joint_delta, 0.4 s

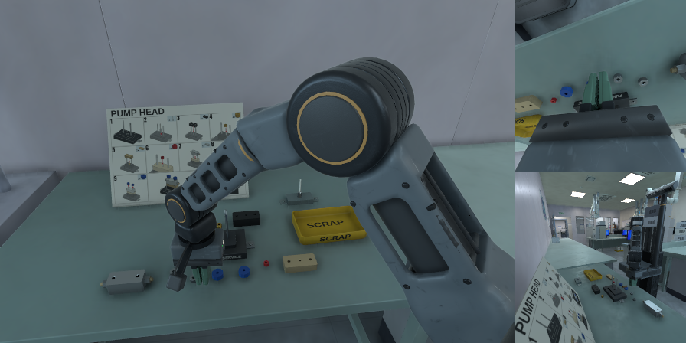R joints -50 32 102 0 45 53, 357 356 50, 0 0 -100, 5 100 0, 3. Torso joints 456. Base. Camera -86 253 544, 87 -3 -49, -5 -100 -2

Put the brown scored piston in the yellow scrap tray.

R600447542501511598497 B500500500
